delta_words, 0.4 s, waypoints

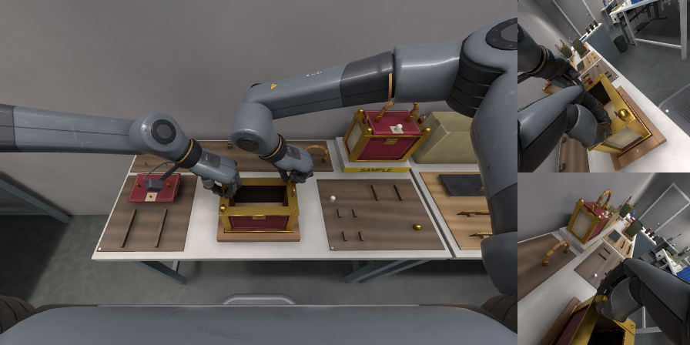R 88 476 322, 0 100 0, 100 0 8, 12, tips 14 33 123, 25 61 124, 6 61 125, -13 41 58. L -87 478 272, 0 100 0, -100 0 0, 0, tips 16 -37 123, 24 -52 124, 6 -53 124, -14 -43 56. Base. Head 0 55. Camera 1405, 0 82 57, 100 0 0

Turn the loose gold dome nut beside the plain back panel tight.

R down 2 near 2 ccw 6 open 5t500498500i500504500m500504500r500499501 L left 1 down 5 tipnear 1 tipleft 1t508463480i498522488m500519490r500500500 B500500500 E501500
